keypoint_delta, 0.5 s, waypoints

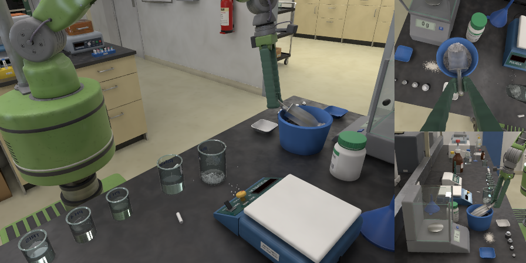R 237 400 890, 15 97 -18, -48 -9 -87, 18. Camera 547, -3 49 87, 100 7 0

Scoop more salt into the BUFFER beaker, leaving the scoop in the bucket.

R470502518527486462544488493
